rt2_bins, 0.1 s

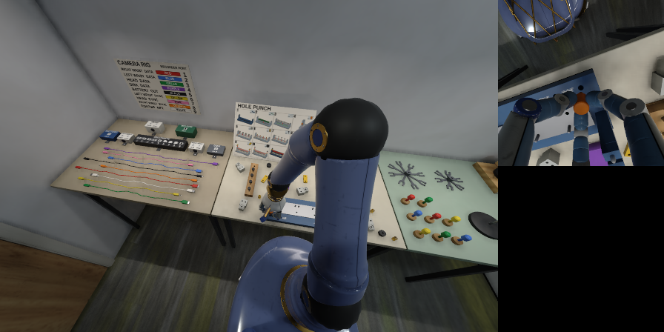R 341 126 69, 1 0 -100, 77 64 1, 14, tips 0 -14 146, 13 8 146, -14 8 146. Base. Camera 14 165 790, 61 11 -79, 18 -98 0

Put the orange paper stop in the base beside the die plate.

0 128 128 124 128 128 128 255 128 128 128 128 128 128 128 128 128 128 128 128
